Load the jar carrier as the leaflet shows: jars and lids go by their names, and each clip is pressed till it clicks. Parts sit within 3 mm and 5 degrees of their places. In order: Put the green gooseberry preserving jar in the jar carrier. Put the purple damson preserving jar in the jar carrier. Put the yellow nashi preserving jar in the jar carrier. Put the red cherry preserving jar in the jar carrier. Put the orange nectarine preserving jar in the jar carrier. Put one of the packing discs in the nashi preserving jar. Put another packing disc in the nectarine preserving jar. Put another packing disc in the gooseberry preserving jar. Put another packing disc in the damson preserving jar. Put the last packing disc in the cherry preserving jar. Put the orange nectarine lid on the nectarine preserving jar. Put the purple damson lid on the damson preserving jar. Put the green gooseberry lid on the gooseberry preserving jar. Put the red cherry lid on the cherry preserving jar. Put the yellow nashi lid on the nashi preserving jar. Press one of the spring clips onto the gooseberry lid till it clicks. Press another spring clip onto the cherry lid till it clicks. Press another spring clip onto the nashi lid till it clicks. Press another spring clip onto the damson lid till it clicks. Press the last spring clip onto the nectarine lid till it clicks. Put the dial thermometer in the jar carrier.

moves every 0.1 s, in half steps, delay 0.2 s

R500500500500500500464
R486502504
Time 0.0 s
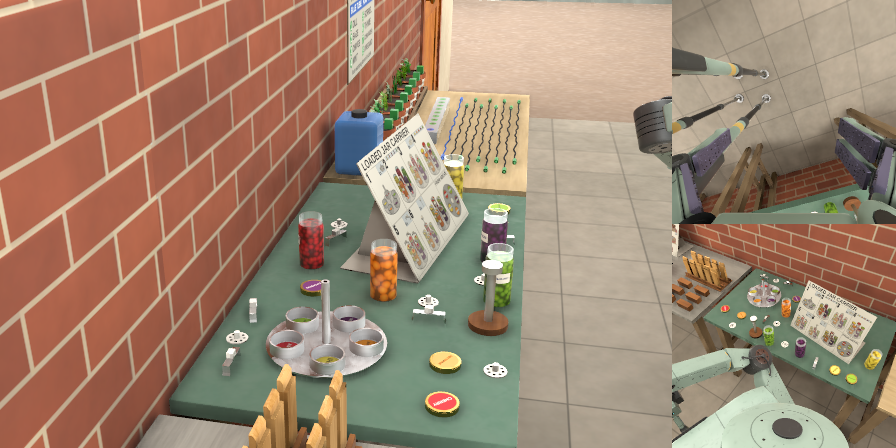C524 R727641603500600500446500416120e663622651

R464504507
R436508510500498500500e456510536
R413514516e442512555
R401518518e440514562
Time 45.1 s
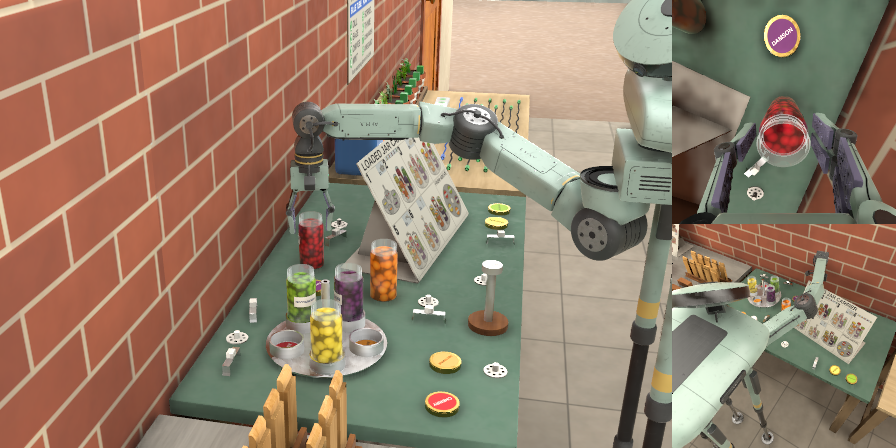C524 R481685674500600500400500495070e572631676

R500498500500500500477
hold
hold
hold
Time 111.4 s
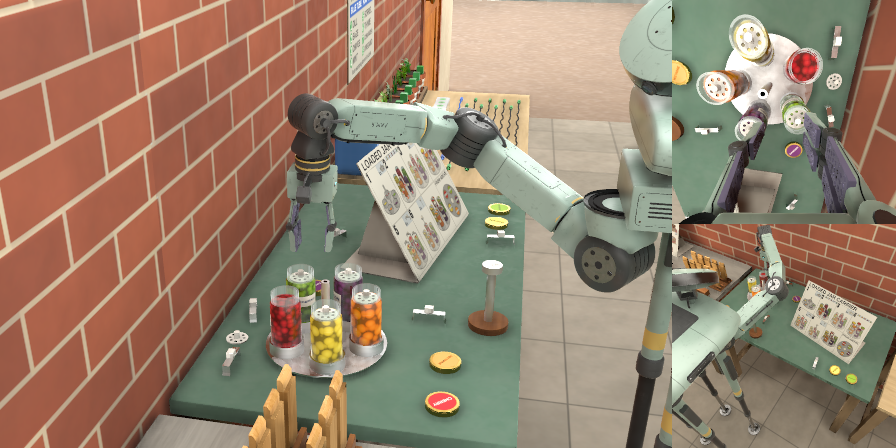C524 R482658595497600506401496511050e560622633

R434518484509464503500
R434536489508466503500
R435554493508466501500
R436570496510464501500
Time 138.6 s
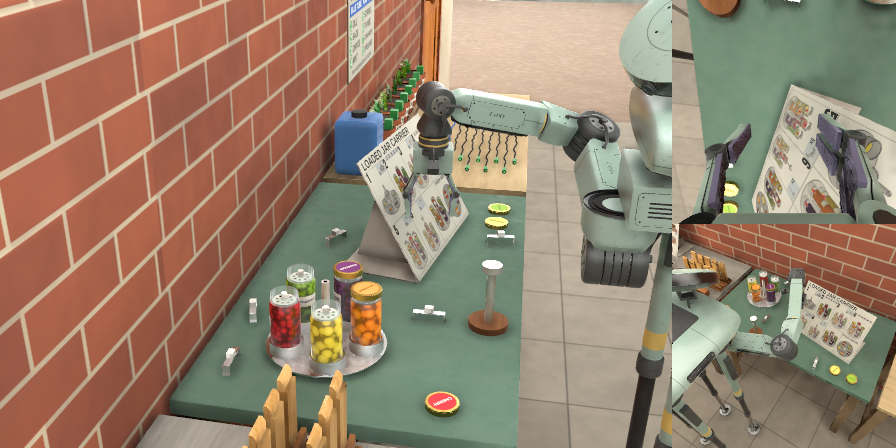C524 R551671664500600503400499509081e638633668

R560524593500504500500e552526496
R558524593500504500500e548506488
R558524593500504500500e541490484
R556522592500504500500e533498488
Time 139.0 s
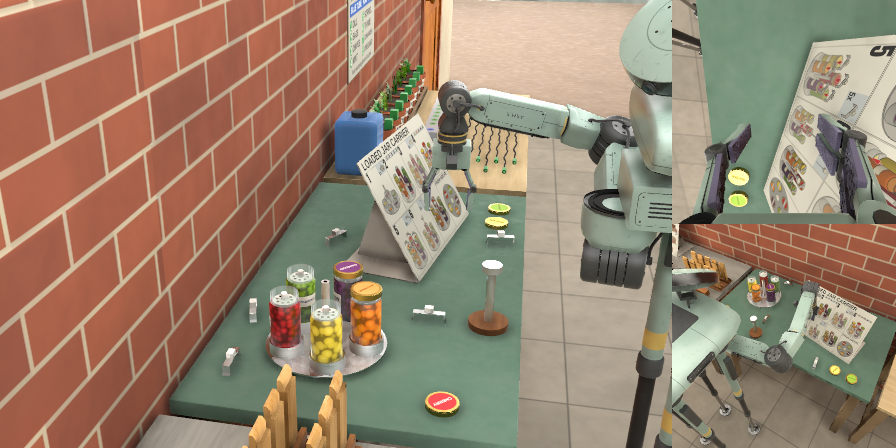C524 R562675682500600503401499512081e648636667

R557524595500504500500e527518496
R556526592500504500500e519522500
R556526592
R555526594501504498500
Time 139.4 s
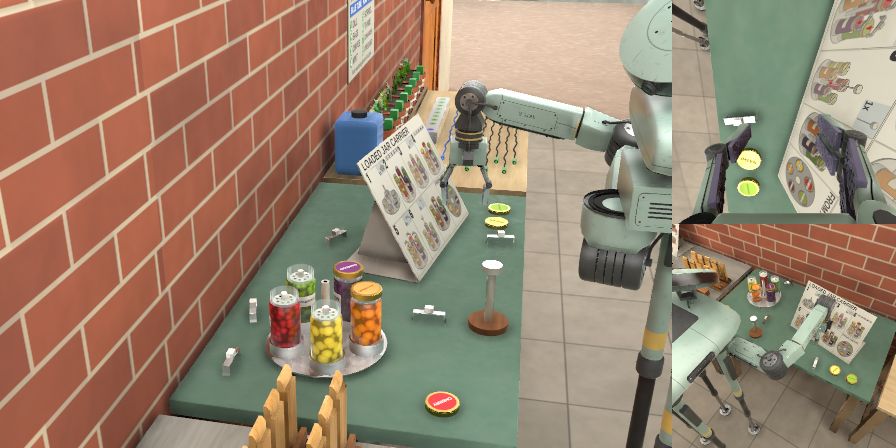C524 R576681704499600501401499515081e656638665

R553526593
R553526593502504501500
R553524593502504501500
R553524593500504500500
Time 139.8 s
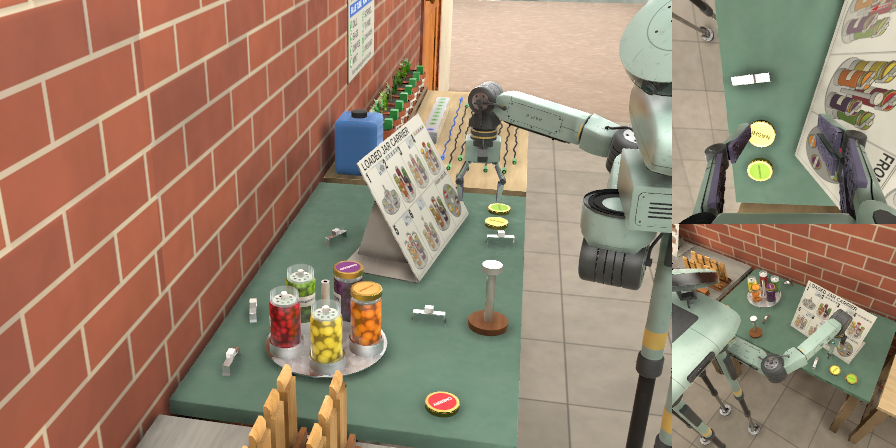C524 R587686722500600501401500517081e657641666

R552524593
R550524590502504501500
R543518575503504499500
R534514557
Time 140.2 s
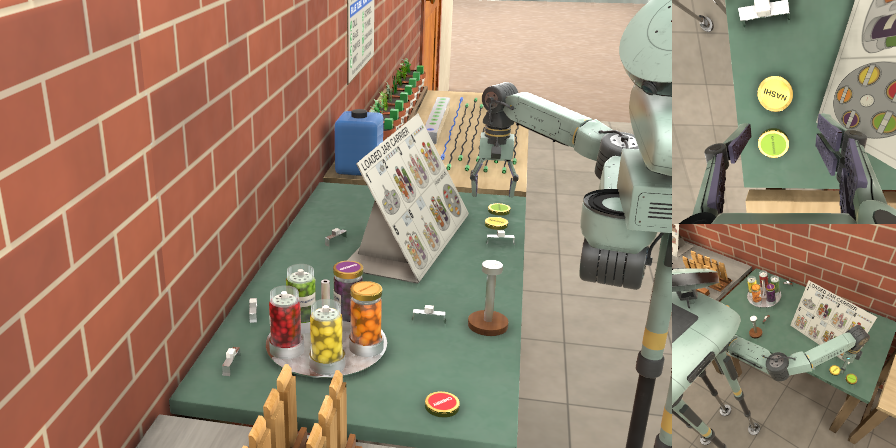C524 R600692744499600500402499520081e649646670

R520506536
R508502520
R499500508
hold
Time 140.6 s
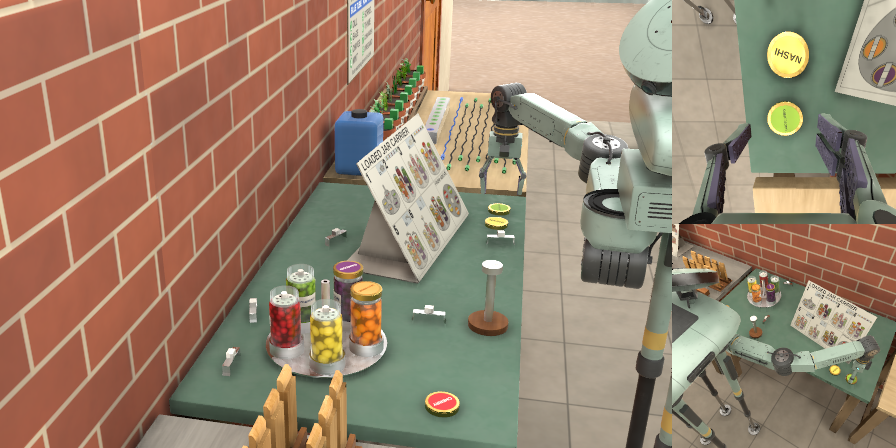C524 R605694753500600500402500521081e642647671

hold
R500500500
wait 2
R498520499
R498540499500502500490
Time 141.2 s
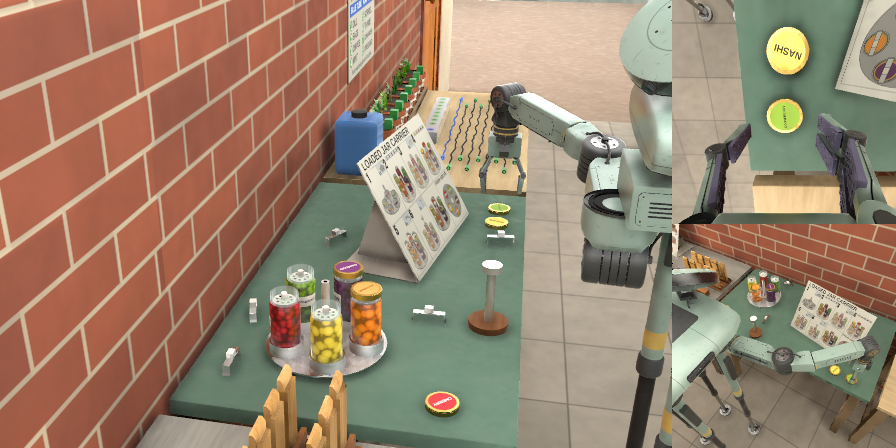C524 R605694753500600501402500521081e642647671

R498550499
R498546499
R498534499
R500524500
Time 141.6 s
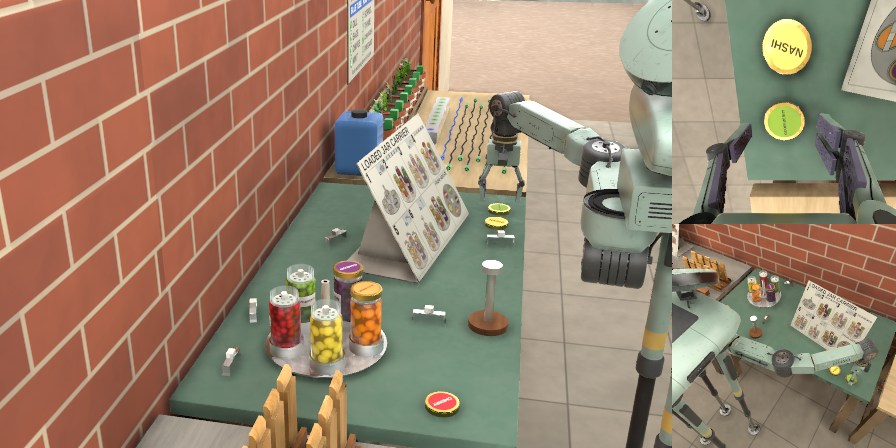C524 R605702753500600500402500522074e644651672

R500512500
hold
R500500500
R500500500499500502477
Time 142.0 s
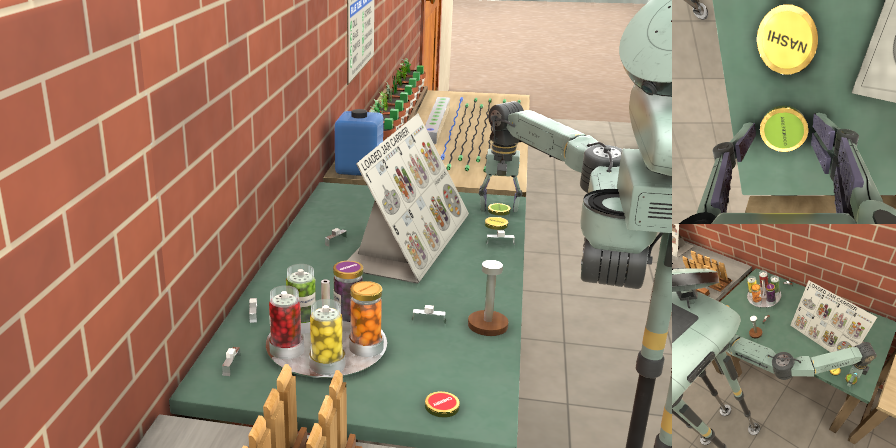C524 R605706753500600500402500522071e645653672

hold
hold
hold
hold
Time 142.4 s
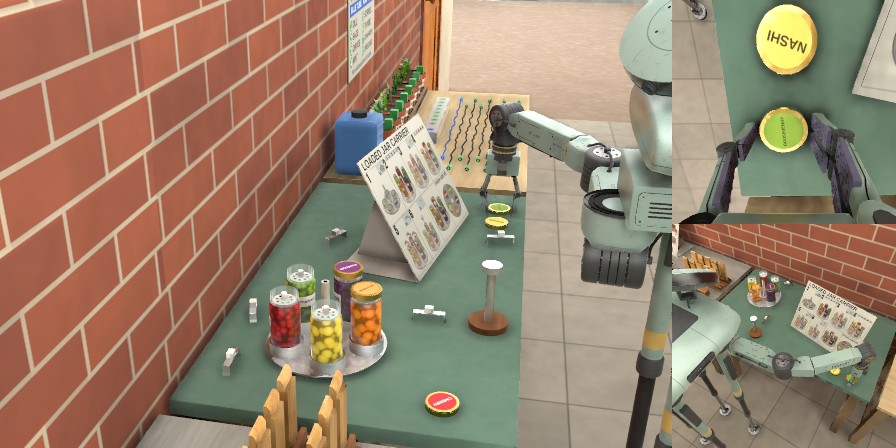C524 R605706753499600500402499522064e645653672

hold
hold
hold
hold
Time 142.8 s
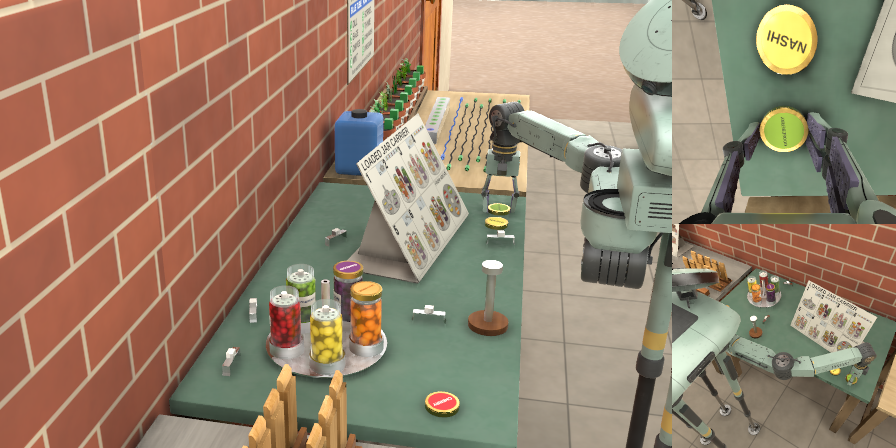C524 R605706753499600500402499522058e645653672

hold
R497480495
R490460484
R473448462
R457450439
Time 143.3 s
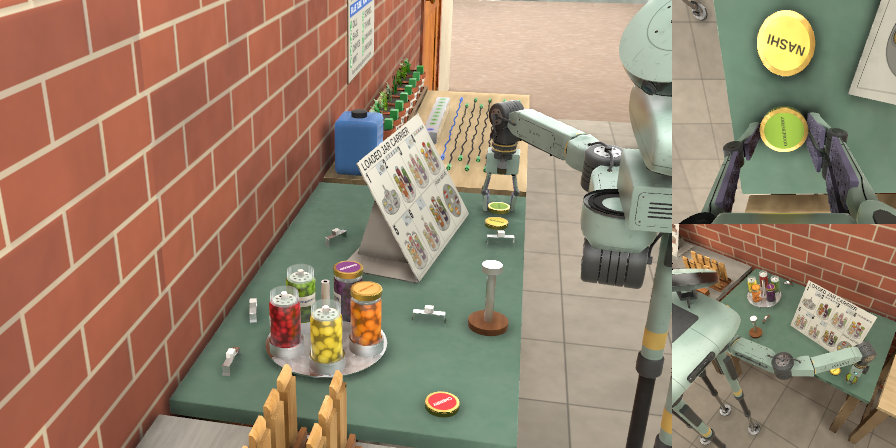C524 R604702751499600500402499522057e646651671

R447454424498500499500
R445458419
R441460415
R440462413
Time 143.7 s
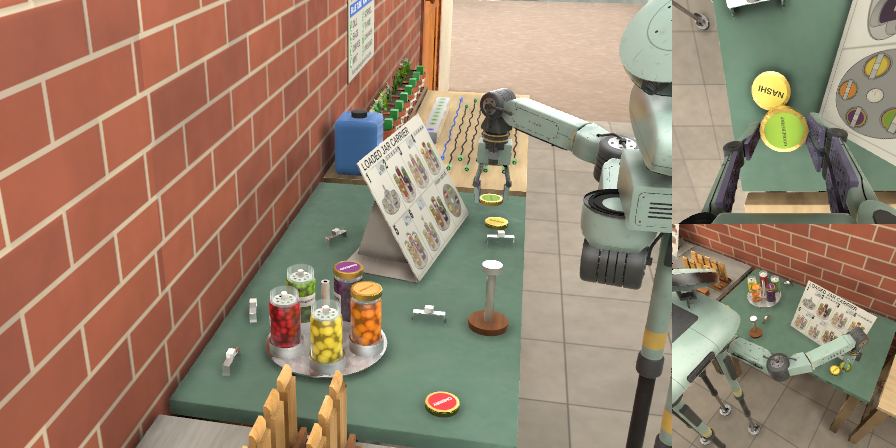C524 R594692737500600501402500522057e652645669

R442464414
R444464414498502499500
R442464414
R442468414
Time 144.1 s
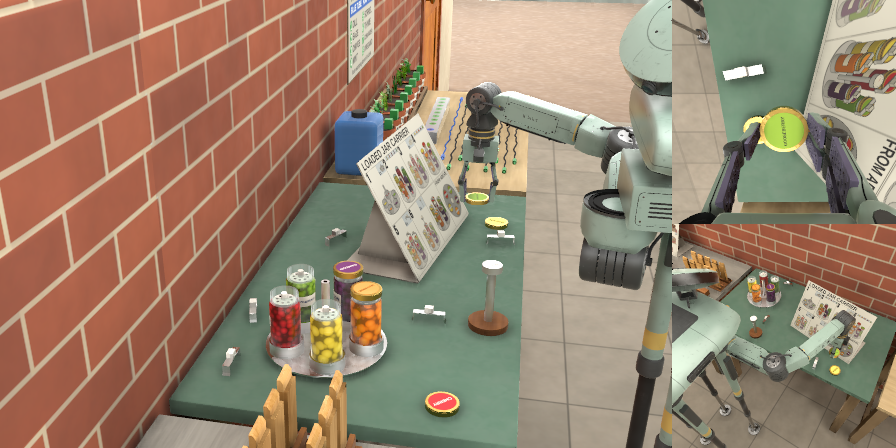C524 R581684718500600501403500522057e654640667

R443468412
R445468410
R445468410
R445472410497502501500
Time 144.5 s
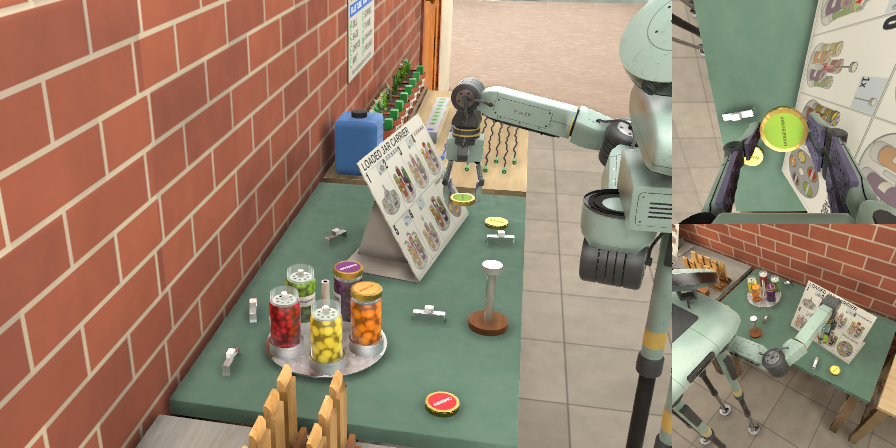C524 R571678702500600501403500523057e652637666

R446472408
R448472409
R448474409
R446476408
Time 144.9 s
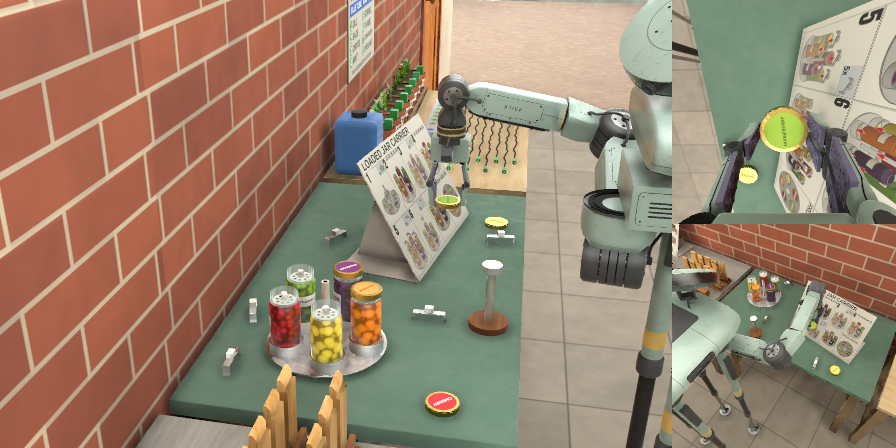C524 R559672682500600501403500524057e647631666

R442478407e444484503
R441480409500502500500e434498508
R438486412e429498506
R435488415
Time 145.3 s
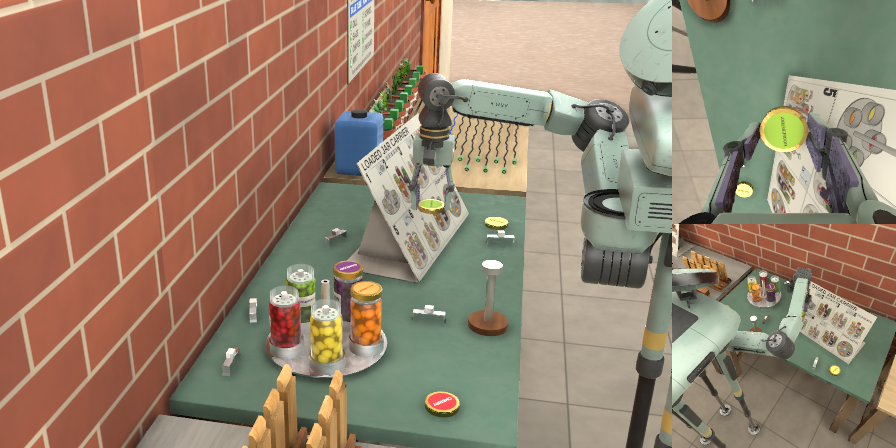C524 R548667662500600500403500524057e637626666

R431490416
R428492419
R424494422
R420496423499502502500
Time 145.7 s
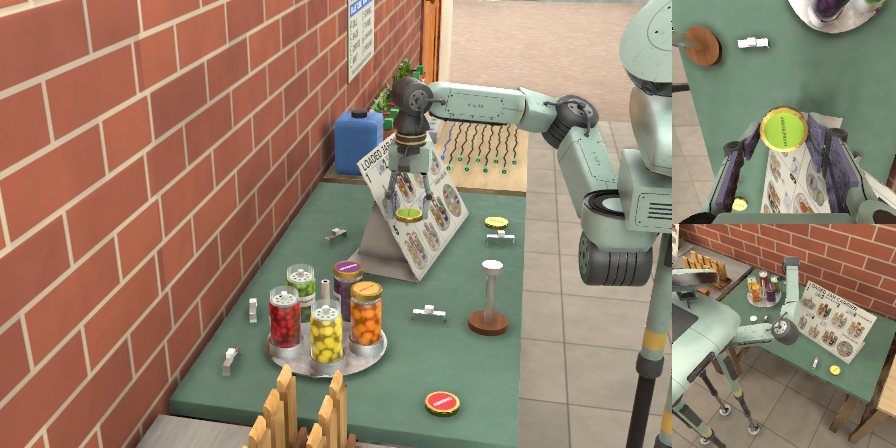C524 R532664642501600501403500524057e617623665

R421498428e403512483
R419500431e399520480
R414502434
R412504433
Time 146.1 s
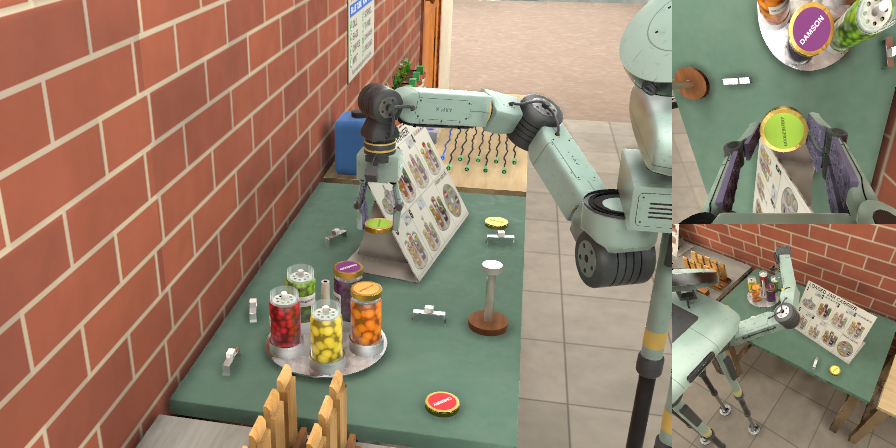C524 R517663628500600500403500525057e601622661

R412504435499502502500
R411504439
R412504442
R418504448
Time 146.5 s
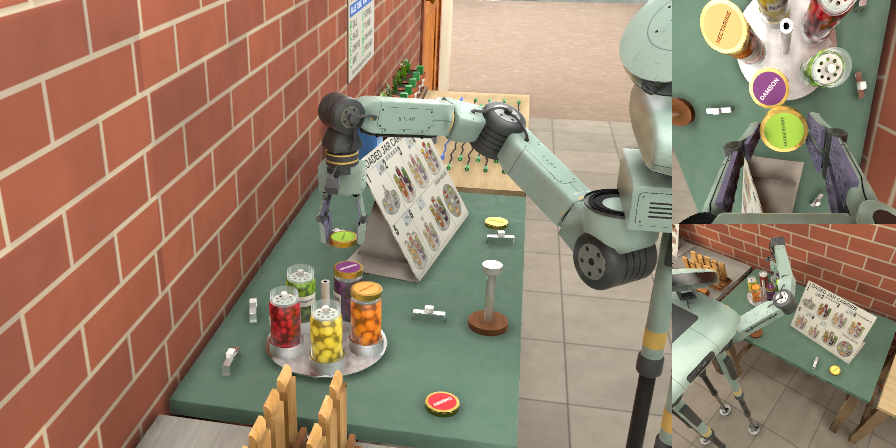C524 R496664612501600500404501526057e575624649

R432504459
R451504471
R471502484
R487500494
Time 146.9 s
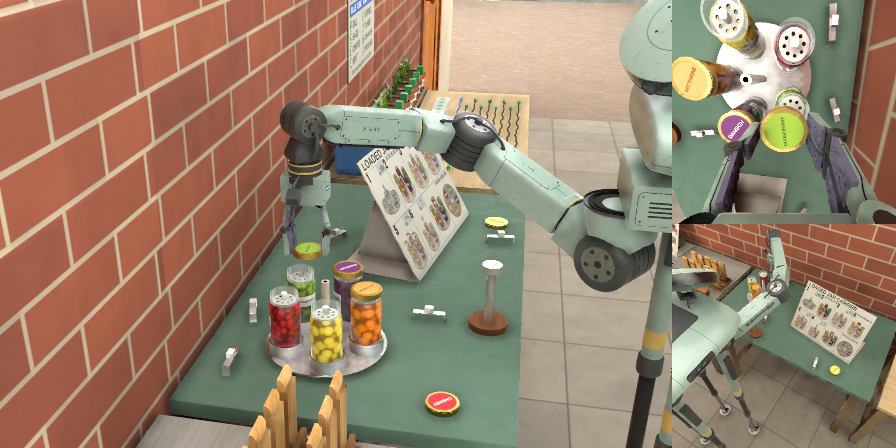C524 R482665603501600500404501526057e564625639

hold
R499500502
hold
hold
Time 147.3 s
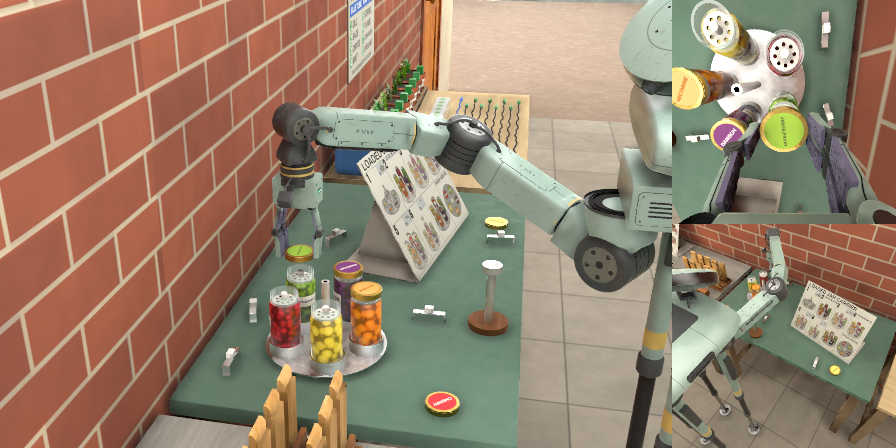C524 R479665602500600500404500526057e560625636

hold
R499502497509500497500
R499506496518500496500
R498508493523500495500
R499512496521500494500
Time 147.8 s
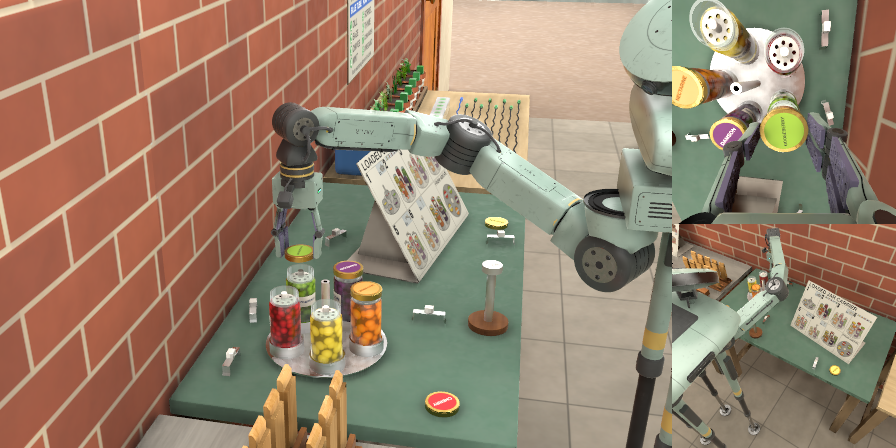C524 R479666602501600502404500526057e560625635

R499522496516500495500
R499530496511500497500
R498526499
R500516500
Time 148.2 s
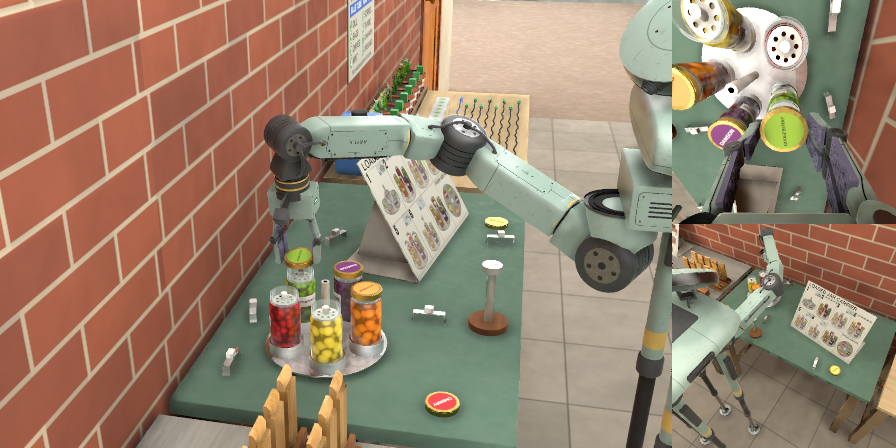C524 R479669601505599517404500526057e556624629

R503508505
R503504509
R503504509491500501500
R502508507482500504500
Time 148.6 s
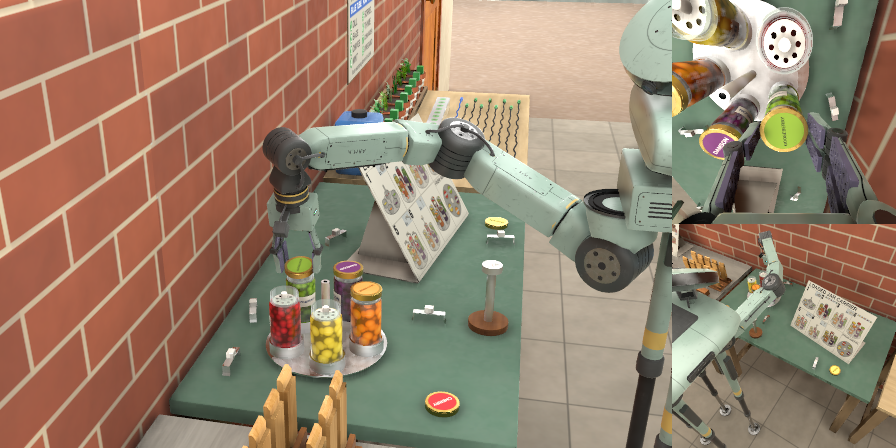C524 R479673601505598519404500526057e556625630

R501512504475502506500
R499512502475502506500
R500506500482500504500
hold
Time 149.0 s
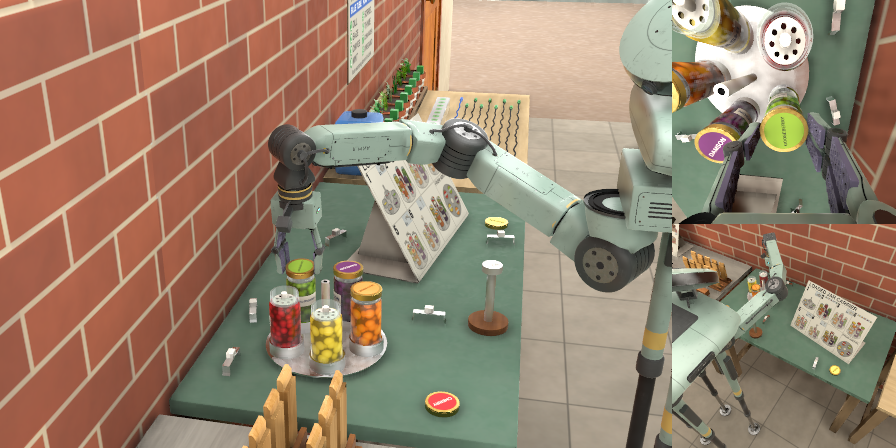C524 R480675602501600505404500527057e560629638

hold
hold
hold
R500502500500500500511
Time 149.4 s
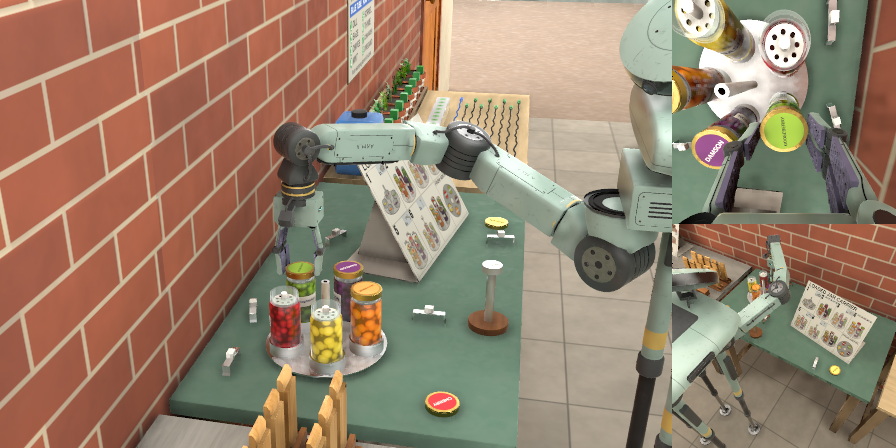C524 R480675602500600500404500527057e561630639

hold
hold
hold
hold
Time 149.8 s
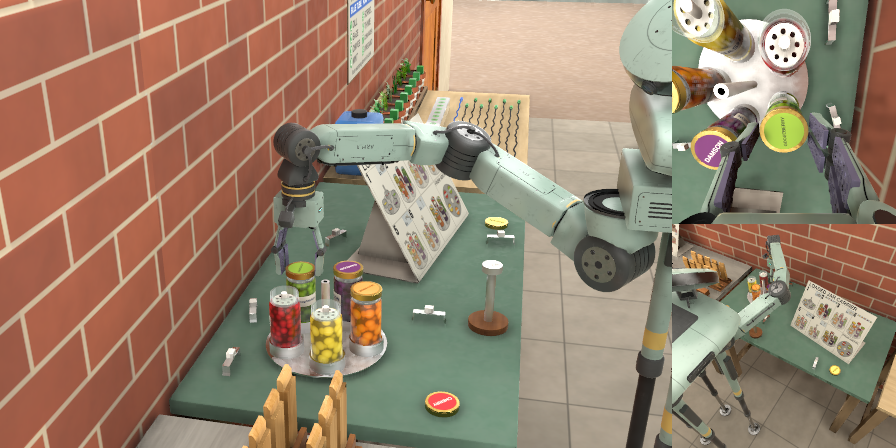C524 R480675602500600500404500527068e561630639

hold
R501488498
R504466495
R518450478500500500512
R539446452500498500500
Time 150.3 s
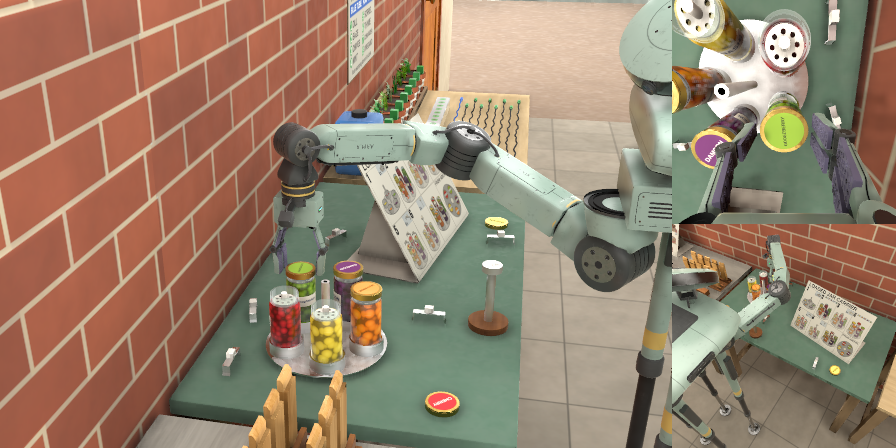C524 R480674602500600500404500527069e561629639

R559456431
R569472424
R575488419501498498500e511490504
R576500417e499508504
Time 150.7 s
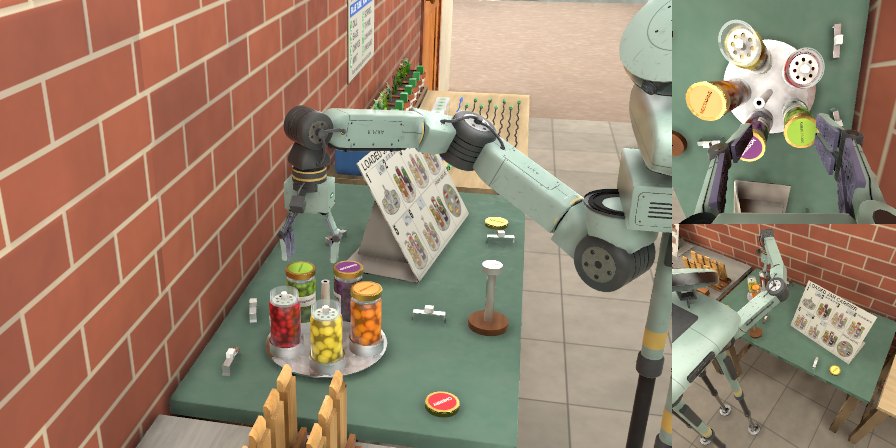C524 R487664593499600500403499526081e563623638

R575512419
R577522420498498499500
R578530423
R576538424499498497500e480528498
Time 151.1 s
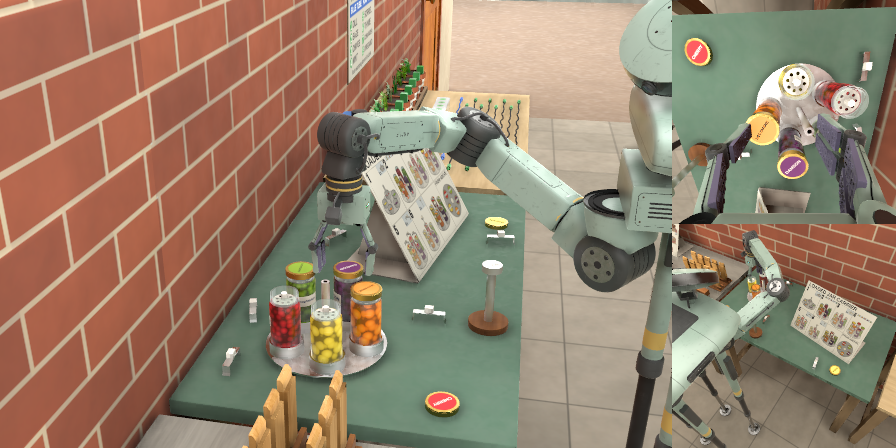C524 R503663576499600501403499525081e565622639

R572544427499498497500e471536493
R570550428e475522486
R572554429498498499500
R569558432
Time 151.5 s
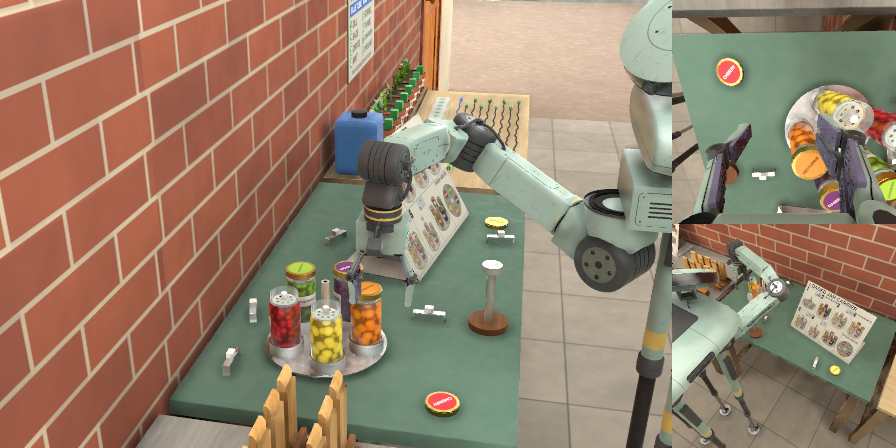C524 R519671560499600501403499523081e562625638

R564564435499498497500e459540472
R559564437e452550465
R550558445
R536542461
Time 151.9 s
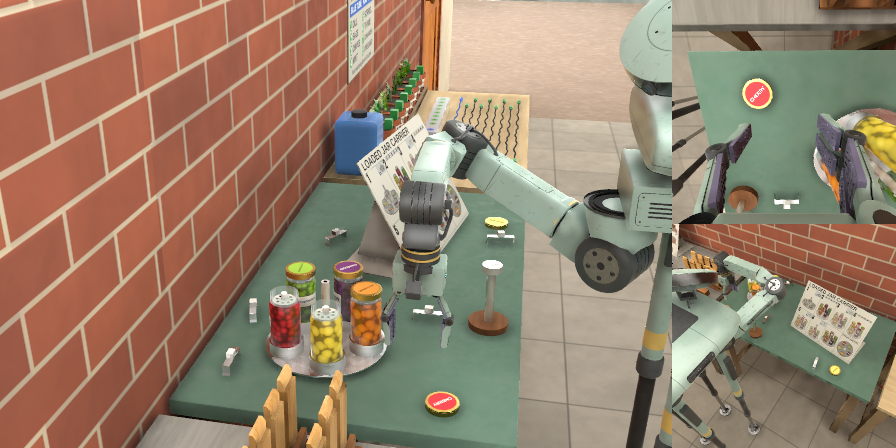C524 R534683545500600501402499522081e556629632

R525528477
R512516489
R504506495
R501502498500498500500
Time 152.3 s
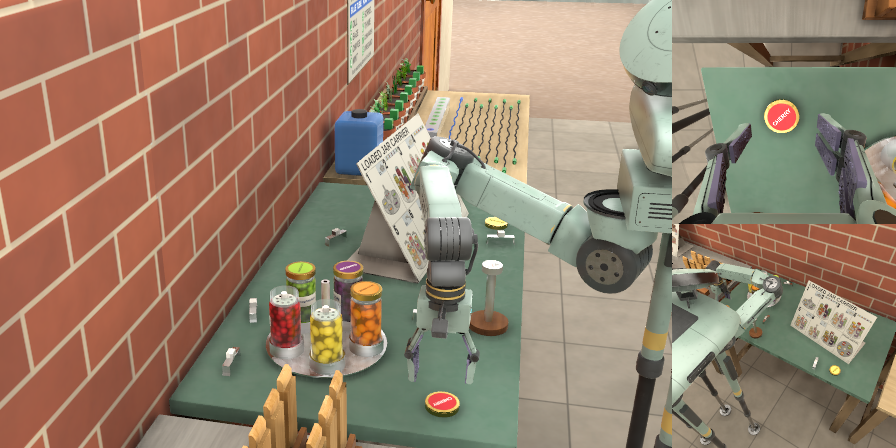C524 R542693536500600500402500522081e550633626

hold
hold
hold
hold
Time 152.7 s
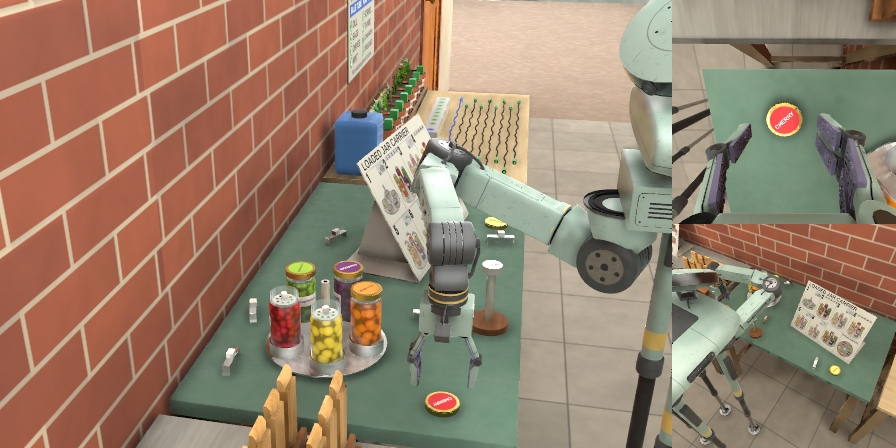C524 R543694536500600500402500521081e550634626

R501520504
R499540508500500500490
R500548506
R501544503
R500534500
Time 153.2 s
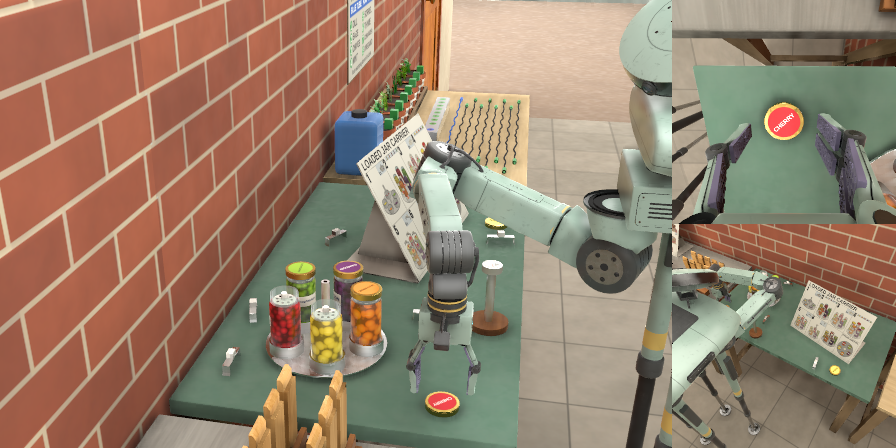C524 R543700537500600500402500521079e550636626

R500524500
R500514500
hold
hold
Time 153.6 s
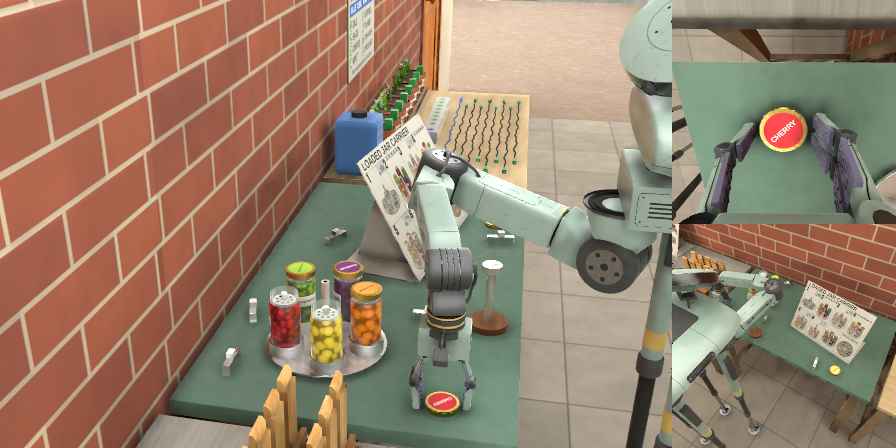C524 R543706537500600500402500521071e549639627

R500498500499500502477
hold
R500500500
hold
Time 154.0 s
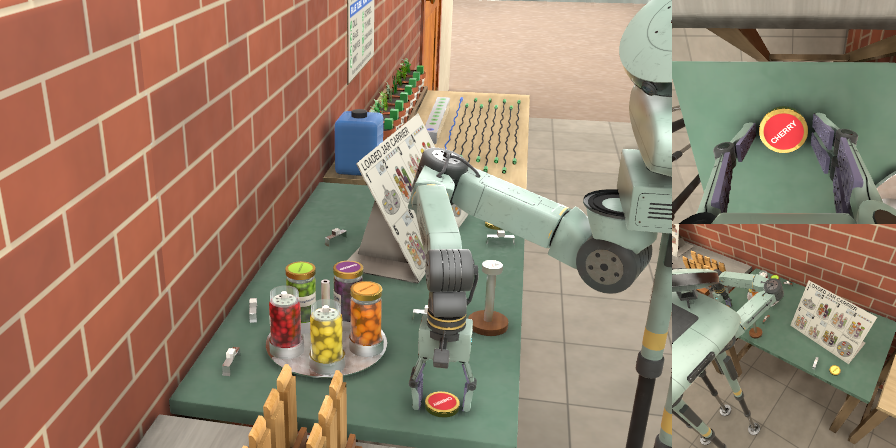C524 R543706537499600500402499521067e549639627

hold
hold
hold
hold
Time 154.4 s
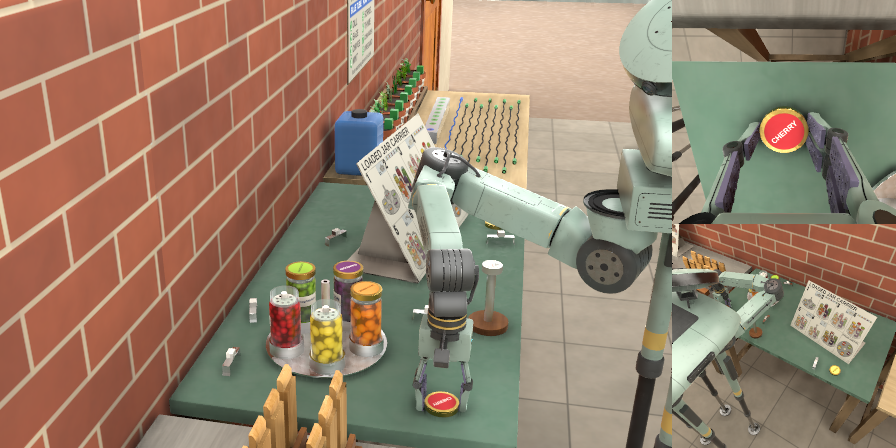C524 R543706537499600500402499521058e549639627

hold
hold
R497478501
R492454506
R476434515501502498500
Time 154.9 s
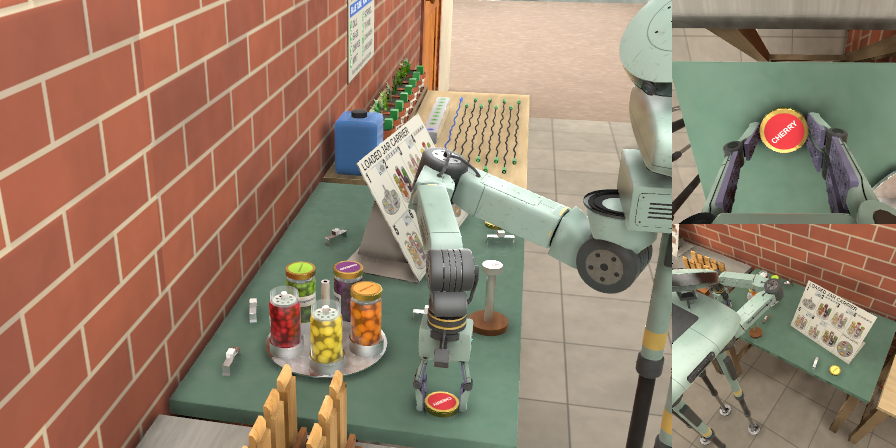C524 R543706537499600500402499521057e549639627

R460428525
R448424531
R439424537500502500500
R437426538
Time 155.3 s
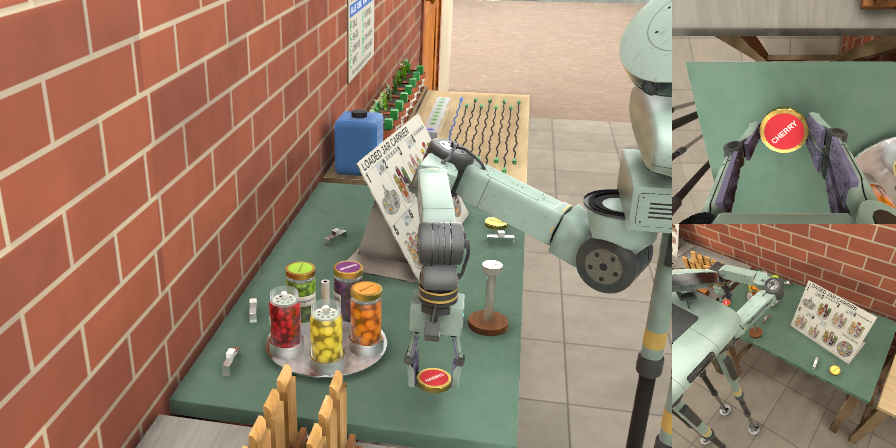C524 R538694540500600500402500522057e552634629

R432430539
R429436542
R424440545501502503500
R422450546
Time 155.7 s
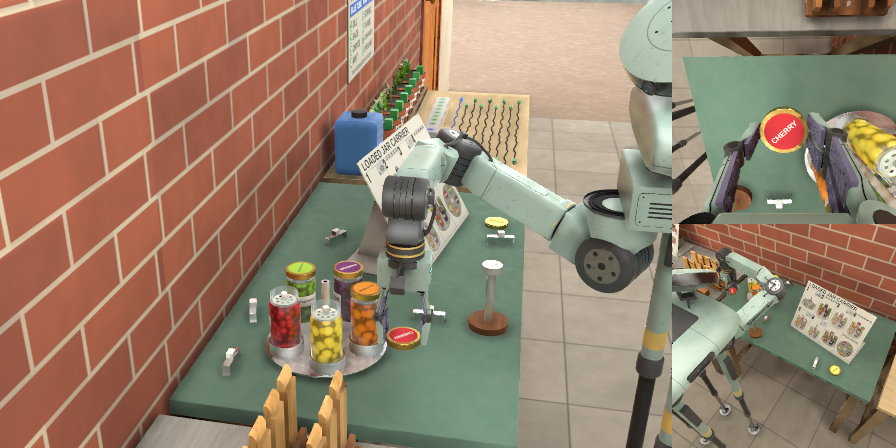C524 R524678548501600500403501523057e555630632

R417460548
R414476552500502500500
R411488553500504500500
R411496553
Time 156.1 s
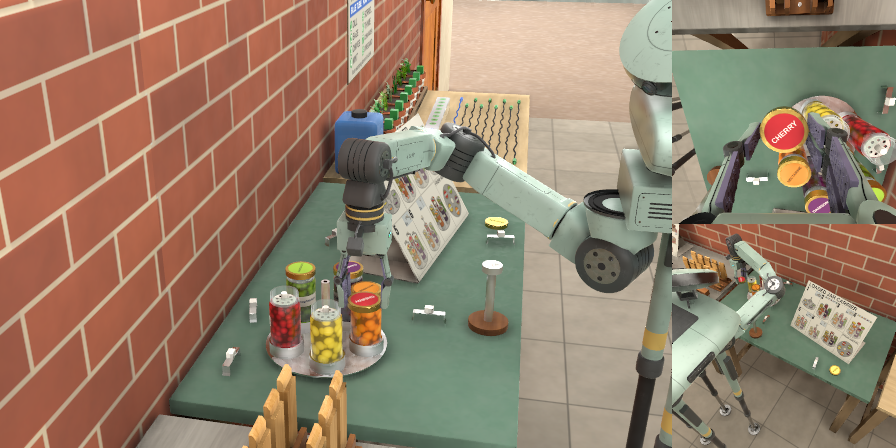C524 R505666559500600500403500524057e555628630

R410500555501502503500
R413504553
R420506552501502503500
R436506540
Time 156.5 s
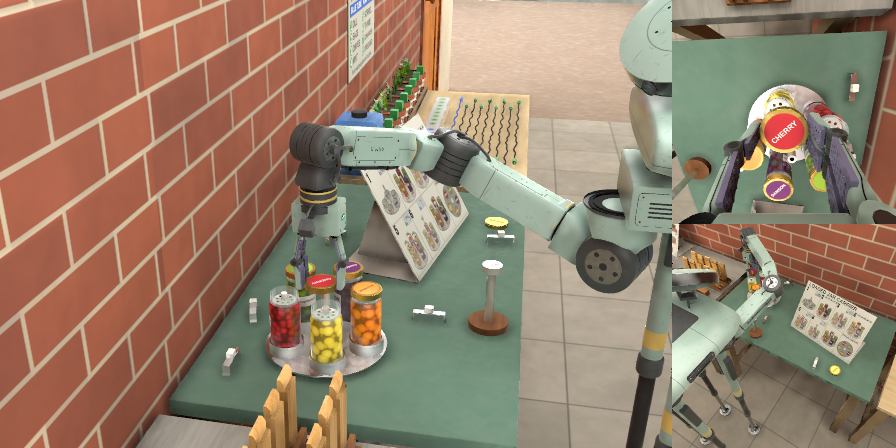C524 R489664570501600499403501525057e553629627

R455506529
R476504515
R487502506
R496502501
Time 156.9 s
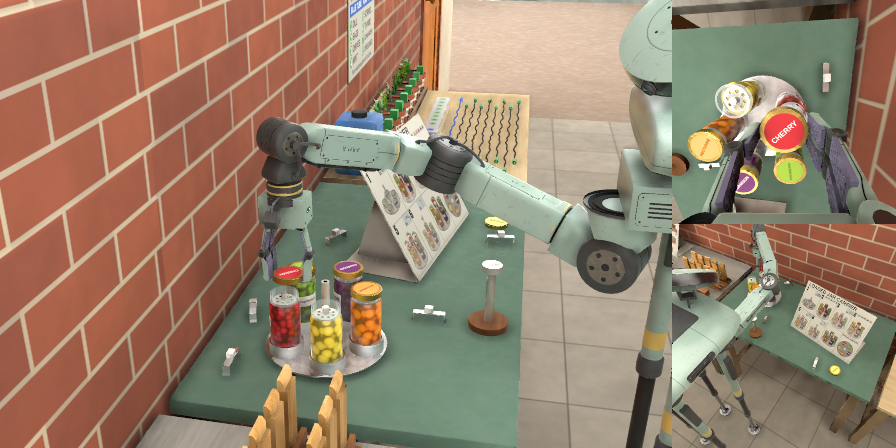C524 R475665578501600499404501526057e549631622

hold
hold
hold
hold
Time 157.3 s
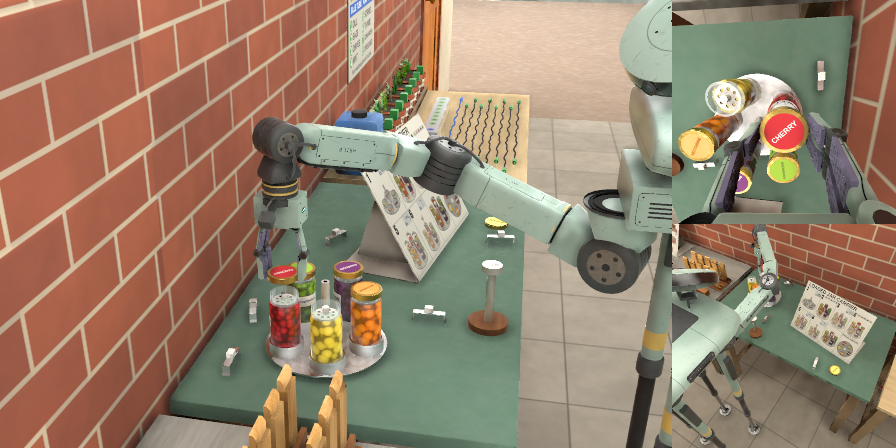C524 R473666579500600500404500526057e549631622

R499502496509500497500
R498506493518500496500
R499508491523500495500
R500512494523500495500
R499520496516500497500
